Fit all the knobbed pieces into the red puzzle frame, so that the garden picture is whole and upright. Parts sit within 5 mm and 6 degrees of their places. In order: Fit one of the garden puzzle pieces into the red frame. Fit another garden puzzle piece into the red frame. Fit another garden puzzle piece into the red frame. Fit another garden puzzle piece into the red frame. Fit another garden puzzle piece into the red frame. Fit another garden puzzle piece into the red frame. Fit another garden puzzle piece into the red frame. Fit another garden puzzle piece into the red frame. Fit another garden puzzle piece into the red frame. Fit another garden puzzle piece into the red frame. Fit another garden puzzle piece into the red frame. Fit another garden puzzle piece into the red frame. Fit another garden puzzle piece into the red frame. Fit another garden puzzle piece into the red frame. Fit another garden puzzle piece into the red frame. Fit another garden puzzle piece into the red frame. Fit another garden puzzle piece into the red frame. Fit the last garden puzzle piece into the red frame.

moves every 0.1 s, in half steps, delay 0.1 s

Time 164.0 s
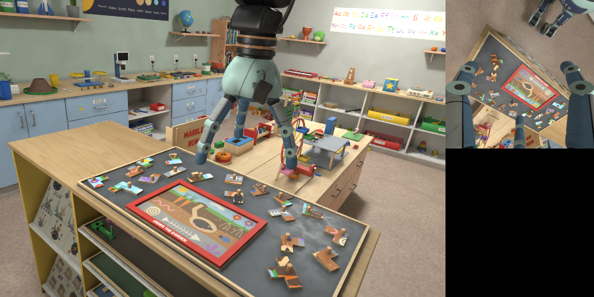C522 R512548366500600501411499545142t500418647i571541647m429541647e456471301

hold
B500500502
B502500507
B503500515
B505501523
B507501530
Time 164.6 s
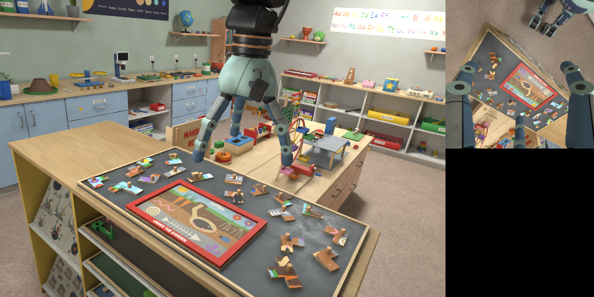C522 R510548368500600501409499542142t500418647i571541647m429541647e456471302

B508501536
B509501544
B510501549
B512501556
B513502562
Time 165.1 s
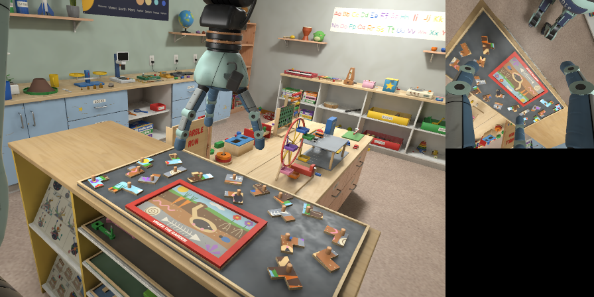C522 R499548382500600501404500527142t500418647i571541647m429541647e456471307

B514502566
B515502571
B516502573
B517503578
B517503579
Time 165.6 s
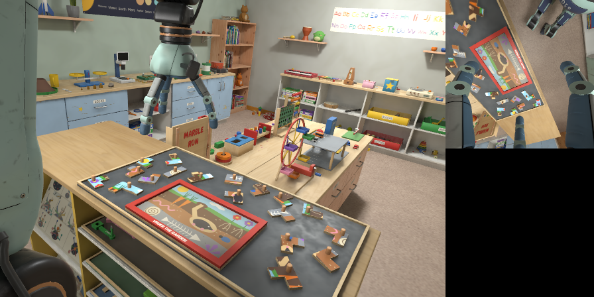C522 R475548400500600500400500501142t500418647i571541647m429541647e453471316

B517503581
B517503581
B518503582
B518503583
B517502581
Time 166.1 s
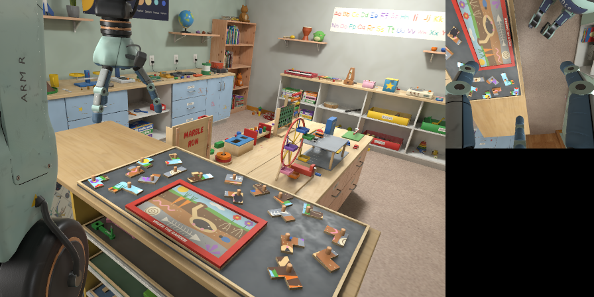C522 R442548412500600500405500470142t500418647i571541647m429541647e448471325

B517502579
B517503579
B516503575
B515502570
B514502567
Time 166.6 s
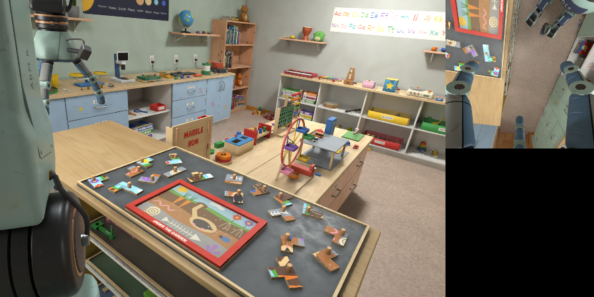C522 R409548414500600500418500443142t500418647i571541647m429541647e440471332

B513502562
B512502558
B511501551
B510501545
B508501539
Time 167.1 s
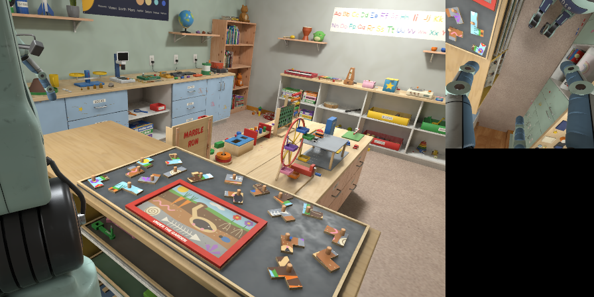C522 R385548408499600500432500427142t500418647i571541647m429541647e433471336

B506501532
B505501525
B504500517
B502500509
hold
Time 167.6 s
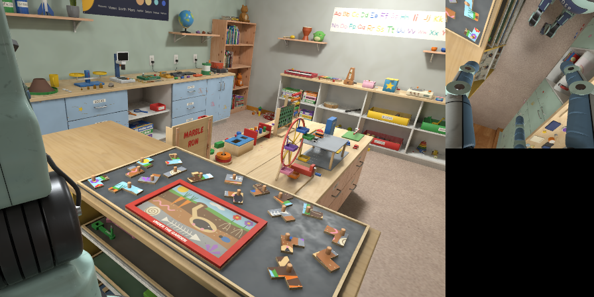C522 R375548404499600500440500420142t500418647i571541647m429541647e429471337

hold
hold
hold
R516504501500502500500t500503500i497498500m503498500
R538508499500506500500t500512500i490494500m510494500
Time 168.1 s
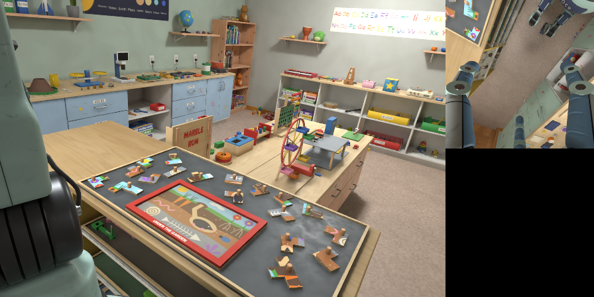C522 R375548404499600500440499420142t500418647i571541647m429541647e429471337

R572514501500512500500i490494500m510494500
R602520500500516500500t500510499i491495499m509495499
R618524500500518500500t500507499i491495499m509495499
R620524500500520498500t500506500i490495500m510495500
R622526501500520498500t500506500i489494500m511494500
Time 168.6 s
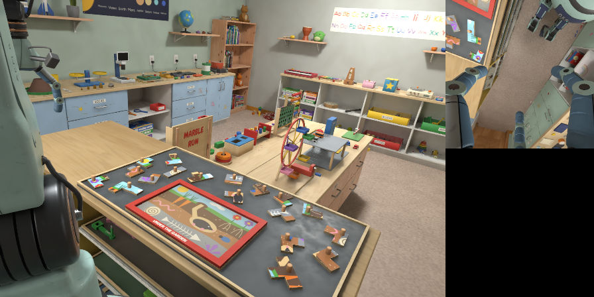C522 R399553404498600500430499429115t500434646i556532646m444532646e434470329

R622526501500520498500t500506500i489494500m511494500
R624526501500520496500t500507500i490494500m510494500
R624526499500520496500t500508500i490494500m510494500
R622526501500520498500t500508500i490494500m510494500
R622526501500520498500t500509500i490494500m510494500
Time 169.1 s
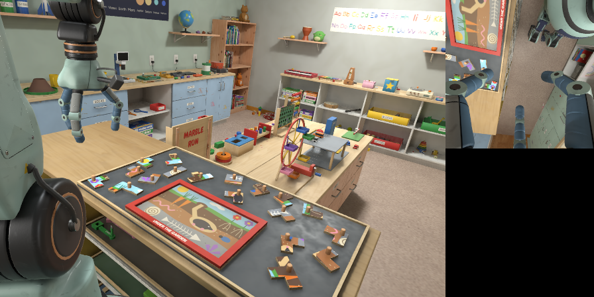C522 R433560405498600500417499444085t500444646i541524647m459524647e432470322

R626526501500520496500t500509500i490494500m510494500
R624526501500520496500t500511500i490494500m510494500
R624526503500520496500t500512500i490494500m510494500
R624526503500520496500t500512500i491495500m509495500
R624526503500520498500t500512500i496497500m504497500
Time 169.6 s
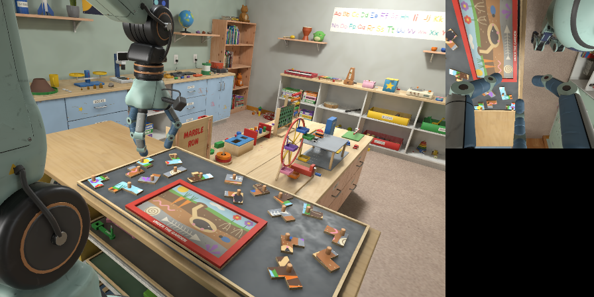C522 R466567405498600501408499460052t500460646i527515647m473515647e432470332

R624526501498520498500t500512500i497498500m503498500
R626526501498520496500t500503499i495497498m505497498
R624526503500520496500t500512496i481489492m519489492
R626528501500520498500t500503499i496498498m504498498
R626528501500520498500t500515495i486492493m514492493
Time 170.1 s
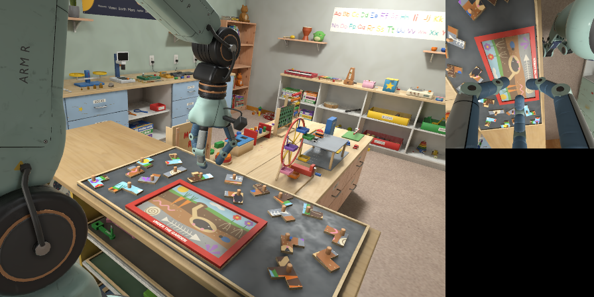C522 R500574406499600500402499478023t500474644i514508643m486508643e445472348

R626528503500520498500t500499502i510506504m490506504
R626528503500520496500
R626528503500520496500
R622526503500520498500m495503502
R624526503500520498500t500499501
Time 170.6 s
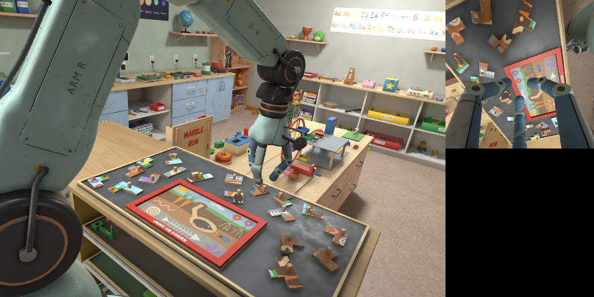C522 R534582406499600500400499497033t500476646i521512646m479512646e468480361

R624528503500520498500
R626528503500520498500
R624528501500520498500
R618526500500520496500
R602524502500518496500
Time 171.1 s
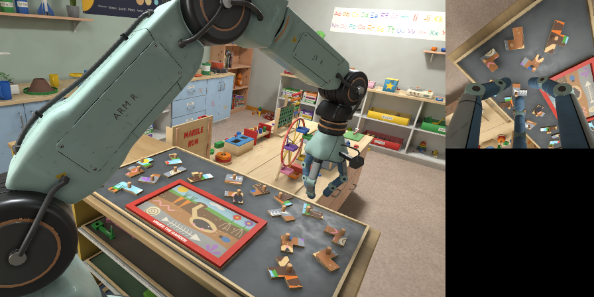C522 R567589407499600500401499516035t500475647i522513646m478512646e494496367

R576518503500512498500
R546510502500506498500
R520504501
R504502502502502498500
R500500502
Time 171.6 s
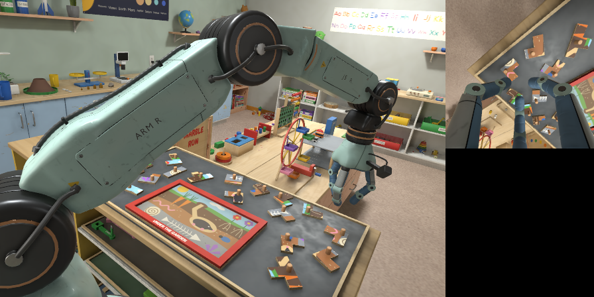C522 R582592407500600500403500523035t500475647i522513646m478512646e507509368

R500500500500500500500
hold
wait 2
R522538513500520500500
R543578526500538498500
R549596528500542500500
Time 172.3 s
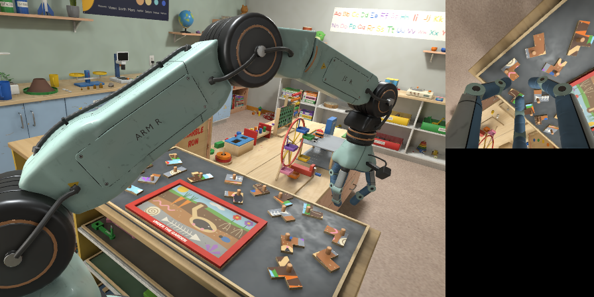C522 R583595408500600500405500530035t500475647i522513646m478512646e509512369

R543590524500536500500
R524568513500522498500
R508542504
R500518500
R500506500
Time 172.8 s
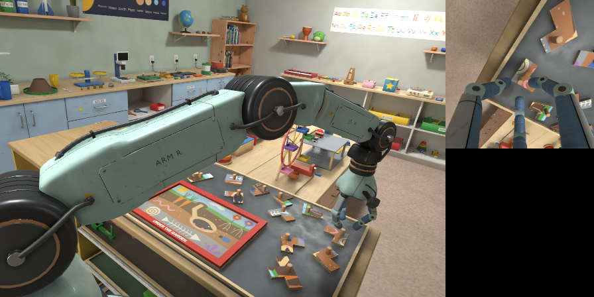C522 R592614413500600500415500553035t500475647i522513646m478512646e518531372

hold
hold
R500500500
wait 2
R498514500t500512500i490495500m510494500
R498526500
R498526500t500512500i490494500m511494500
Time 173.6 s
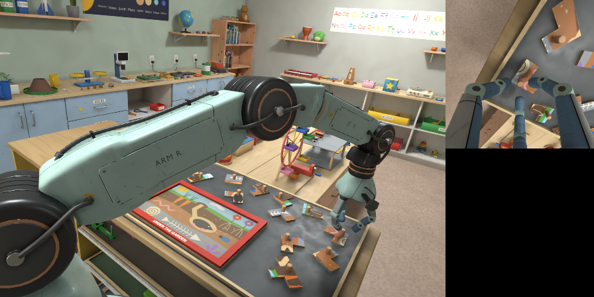C522 R591616413500600500415500553032t500477647i521512646m479512647e518532372

R500516500i496497500m505497500
R500508500i496497500m504498500
R500504500t500504498i495497498m505497498
Rt500509496i489494494m511494494
Rt500511494i487493491m513492491
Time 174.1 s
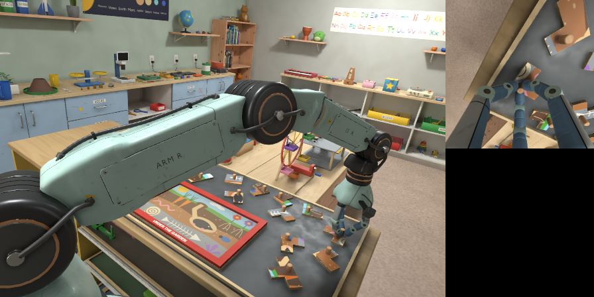C522 R591620413500600500415500553009t500489647i511506647m489506647e518533373

Rt500509495i489494493m511494493
R500496500i490494494
R500484500t500509495i488493493m512494493
R500468500t500511494i486492491m514492491
R500456500
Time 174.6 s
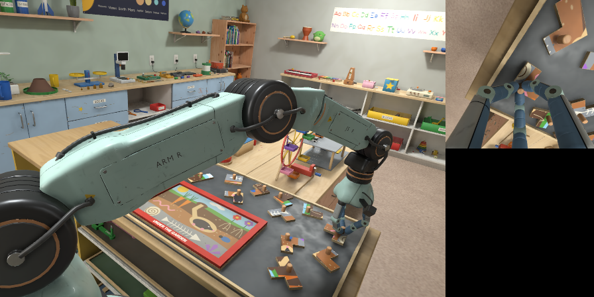C522 R591618413500600500415500553007t500490646i511506646m490506646e518533373

R496450500500502500500m515492491
R482460501500508500500
R464470505500514500500
R434484508500524500500
R405492513500536500500
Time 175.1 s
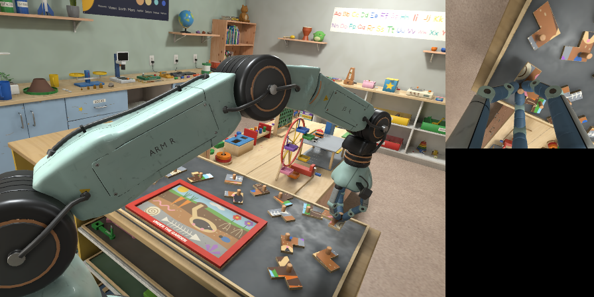C522 R586608414501600500419501559007t500490646i511506646m490505646e514523372

R385498514500542500500
R379500514500546502500
R383500514500546502500
R385500514500544502500
R379500514500544502500
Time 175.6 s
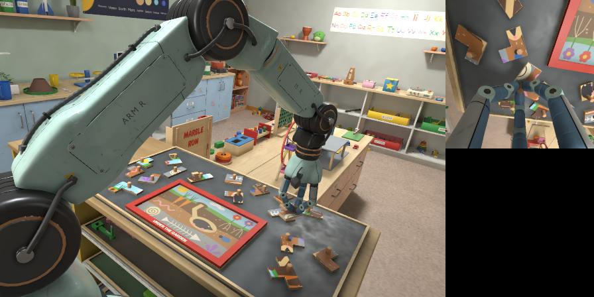C522 R555608417501600500450500587007t500490646i511506646m490505646e494502375

R379500514498546502500
R379500516498546502500
R383500516500544502500
R381500514500546502500
R381500514500546500500
